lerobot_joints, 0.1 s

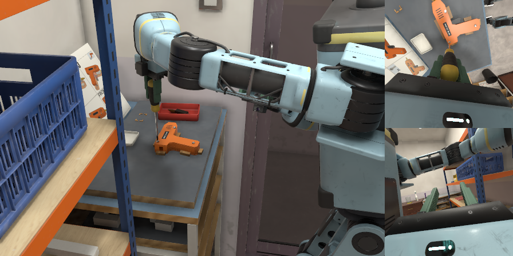R joints 4 10 -27 127 -73 47 -76, 276 34 1120, 10 90 42, 99 -11 1, 52. L joints 106 9 -96 59 -83 90 -66, 567 68 1077, 0 2 -100, -90 43 1, 29. Torso joints 508. Base. Camera 15 989 1571, 36 -79 -49, -91 -42 0
{"right_j1.pos": 4.2, "right_j2.pos": 10.3, "right_j3.pos": -26.5, "right_j4.pos": 127.0, "right_j5.pos": -73.0, "right_j6.pos": 47.2, "right_j7.pos": -75.9, "right_grip.pos": 48, "left_j1.pos": 106.1, "left_j2.pos": 9.4, "left_j3.pos": -95.5, "left_j4.pos": 58.9, "left_j5.pos": -83.1, "left_j6.pos": 90.4, "left_j7.pos": -66.3, "left_grip.pos": 27, "t1.pos": 508.3, "forward.pos": 0.0, "left.pos": 0.0, "turn_left.pos": 0.0}

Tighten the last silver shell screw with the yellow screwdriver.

{"right_j1.pos": 4.1, "right_j2.pos": 10.3, "right_j3.pos": -26.5, "right_j4.pos": 126.9, "right_j5.pos": -73.0, "right_j6.pos": 47.3, "right_j7.pos": -75.9, "right_grip.pos": 48, "left_j1.pos": 106.4, "left_j2.pos": 9.8, "left_j3.pos": -96.0, "left_j4.pos": 59.5, "left_j5.pos": -82.3, "left_j6.pos": 90.3, "left_j7.pos": -37.6, "left_grip.pos": 0, "t1.pos": 508.3, "forward.pos": 0.1, "left.pos": 0.2, "turn_left.pos": 0.0}
